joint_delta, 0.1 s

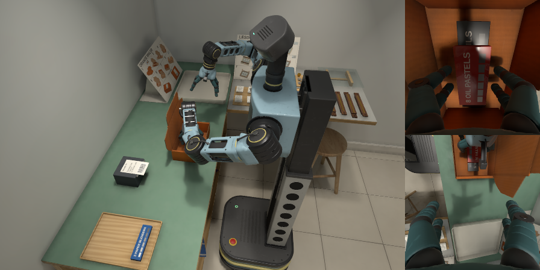R joints 35 82 -20 138 89 -98 50, 362 -295 251, 17 0 -98, 98 0 17, 112, tips 19 -66 131, 19 66 131, -19 66 131, -19 -66 131. L joints 59 -10 -83 65 57 -88 74, 410 -124 32, 0 0 -100, -100 0 0, 71, tips 19 44 131, 19 -44 131, -19 -44 131, -19 44 131. Torso joints 703. Base. Camera 139 855 1027, 15 -71 -68, -98 -18 -3

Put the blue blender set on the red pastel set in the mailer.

R500500500501500500500500t500500500i500499500m500500500r500500500 L506502505510504490504501t500500500i500500500m500499500r500500500 B500500500
